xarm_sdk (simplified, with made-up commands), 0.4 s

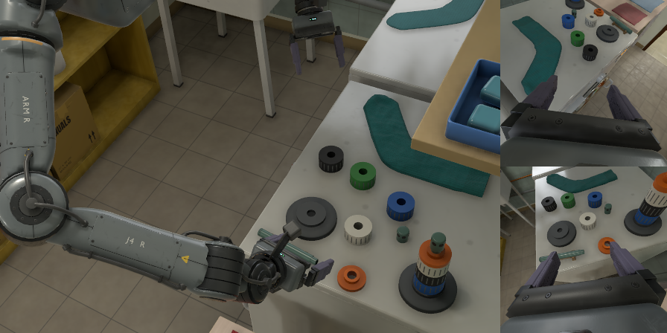R 469 -202 971, 11 78 -62, 99 -13 0, 94. L 268 290 984, 48 -61 -62, -80 -60 -3, 94. Base. Camera 790 -787 1991, -38 54 -75, 87 49 -9
right.set_servo_cartesian([468.7, -202.4, 970.7, 179.7, -51.6, 82.5])
right.set_gripper_position(850)
left.set_servo_cartesian([268.3, 289.9, 983.5, -177.4, -51.3, -54.9])
left.set_gripper_position(850)
base.move(0.0, 0.0, 0.0)

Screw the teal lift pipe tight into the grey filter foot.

right.set_servo_cartesian([469.0, -202.2, 943.9, 179.7, -51.6, 82.5])
left.set_servo_cartesian([268.6, 289.9, 957.1, -177.4, -51.3, -54.9])
base.move(0.0, -0.1, 0.0)
